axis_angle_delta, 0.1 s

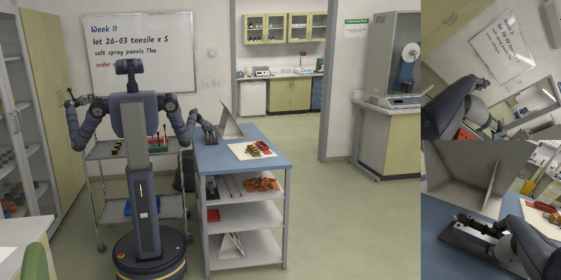R 501 -523 920, 32 -3 -95, -10 -99 -1, 10, tips 14 33 124, 23 59 125, 6 58 126, -10 42 56, -22 41 51. L 509 326 1279, 36 -93 8, -93 -35 5, 96, tips 15 12 123, 21 -106 124, 4 -106 125, -13 -107 122, -28 -104 102. Base. Camera -1978 -177 1661, 94 -14 -31, -16 -99 -4

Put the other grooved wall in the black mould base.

right position: -0.1 0.0 -0.5; rotation: -0.16 -0.98 0.14 0.3; gripper: 0.0; thumb: 0.3 2.2 -0.9; index: -0.2 -1.1 -0.4; middle: -0.1 -1.3 -0.7; ring: 0.0 0.0 0.0; little: 0.0 0.0 0.0
left position: -0.1 0.1 0.0; rotation: -0.60 -0.80 -0.08 0.1
base: 0.0 0.0 0.0
